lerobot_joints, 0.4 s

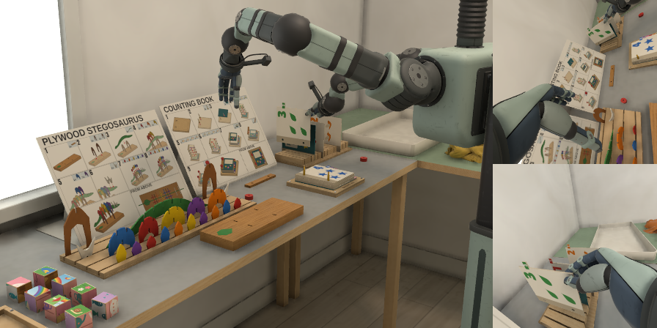R joints 89 -1 63 47 54 49 54, 742 -104 189, 84 20 -50, 24 -97 1, 0, tips 12 35 104, 20 45 105, 5 45 105, -8 36 47. L joints 148 61 36 93 50 -22 -79, 530 372 325, 0 0 -100, -91 41 1, 81, tips 13 10 103, 18 -89 104, 3 -89 105, -11 -90 102. Torso joints 748. Base. Camera -914 1408 694, 76 -57 -30, -60 -80 0
{"right_j1.pos": 88.7, "right_j2.pos": -1.2, "right_j3.pos": 63.4, "right_j4.pos": 46.7, "right_j5.pos": 53.6, "right_j6.pos": 48.7, "right_j7.pos": 54.2, "right_grip.pos": 0, "right_thumb_x.pos": 12.4, "right_thumb_y.pos": 34.7, "right_thumb_z.pos": 104.2, "right_index_x.pos": 19.9, "right_index_y.pos": 44.9, "right_index_z.pos": 104.9, "right_middle_x.pos": 4.7, "right_middle_y.pos": 44.6, "right_middle_z.pos": 104.6, "right_ring_x.pos": -8.3, "right_ring_y.pos": 35.7, "right_ring_z.pos": 47.2, "left_j1.pos": 148.1, "left_j2.pos": 60.8, "left_j3.pos": 36.4, "left_j4.pos": 92.5, "left_j5.pos": 49.7, "left_j6.pos": -22.0, "left_j7.pos": -78.6, "left_grip.pos": 100, "left_thumb_x.pos": 12.6, "left_thumb_y.pos": 10.3, "left_thumb_z.pos": 103.3, "left_index_x.pos": 17.7, "left_index_y.pos": -89.0, "left_index_z.pos": 104.3, "left_middle_x.pos": 3.4, "left_middle_y.pos": -89.5, "left_middle_z.pos": 105.3, "left_ring_x.pos": -10.6, "left_ring_y.pos": -90.1, "left_ring_z.pos": 102.1, "t1.pos": 748.4, "forward.pos": 0.0, "left.pos": 0.0, "turn_left.pos": 0.0}

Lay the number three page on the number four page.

{"right_j1.pos": 90.0, "right_j2.pos": 6.2, "right_j3.pos": 68.8, "right_j4.pos": 60.4, "right_j5.pos": 56.0, "right_j6.pos": 49.5, "right_j7.pos": 63.7, "right_grip.pos": 0, "right_thumb_x.pos": 14.4, "right_thumb_y.pos": 51.2, "right_thumb_z.pos": 96.8, "right_index_x.pos": 18.1, "right_index_y.pos": 37.1, "right_index_z.pos": 101.5, "right_middle_x.pos": 4.4, "right_middle_y.pos": 38.0, "right_middle_z.pos": 101.1, "right_ring_x.pos": -8.3, "right_ring_y.pos": 35.9, "right_ring_z.pos": 47.0, "left_j1.pos": 148.2, "left_j2.pos": 60.8, "left_j3.pos": 36.4, "left_j4.pos": 92.6, "left_j5.pos": 49.7, "left_j6.pos": -21.9, "left_j7.pos": -78.5, "left_grip.pos": 100, "left_thumb_x.pos": 12.6, "left_thumb_y.pos": 10.3, "left_thumb_z.pos": 103.3, "left_index_x.pos": 17.8, "left_index_y.pos": -89.0, "left_index_z.pos": 104.3, "left_middle_x.pos": 3.4, "left_middle_y.pos": -89.5, "left_middle_z.pos": 105.3, "left_ring_x.pos": -10.6, "left_ring_y.pos": -90.1, "left_ring_z.pos": 102.1, "t1.pos": 748.4, "forward.pos": 0.1, "left.pos": -0.1, "turn_left.pos": 0.0}
